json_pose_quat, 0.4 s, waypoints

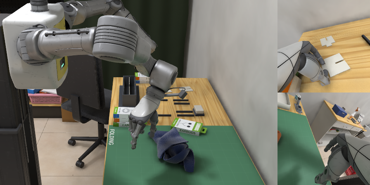R 445 -338 1014, -1 0 -100, -72 -70 1, 53, tips 11 4 134, 16 99 135, 7 47 80, -11 44 71. L 599 505 824, 10 -33 -94, -96 -29 0, 7, tips 17 -34 122, 18 -68 124, 7 -47 80, -11 -43 71. Base. Camera 387 -1277 1636, 4 90 -43, 100 -3 2
{"right": {"position": [0.445, -0.338, 1.014], "rotation": [0.003, 0.921, -0.389, -0.002], "gripper": 0.053, "thumb": [0.011, 0.004, 0.134], "index": [0.016, 0.099, 0.135], "middle": [0.007, 0.047, 0.080], "ring": [-0.011, 0.044, 0.071]}, "left": {"position": [0.599, 0.505, 0.824], "rotation": [0.103, 0.791, -0.586, 0.141], "gripper": 0.007, "thumb": [0.017, -0.034, 0.122], "index": [0.018, -0.068, 0.124], "middle": [0.007, -0.047, 0.080], "ring": [-0.011, -0.043, 0.071]}, "base": [0.000, 0.000, 0.000]}

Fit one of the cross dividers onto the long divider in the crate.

{"right": {"position": [0.446, -0.337, 1.014], "index": [0.016, 0.098, 0.135]}, "left": {"position": [0.599, 0.504, 0.831], "rotation": [0.074, 0.798, -0.590, 0.097], "gripper": 0.000, "thumb": [0.018, -0.041, 0.121], "index": [0.019, -0.063, 0.122], "middle": [0.007, -0.047, 0.075], "ring": [-0.011, -0.043, 0.066]}}
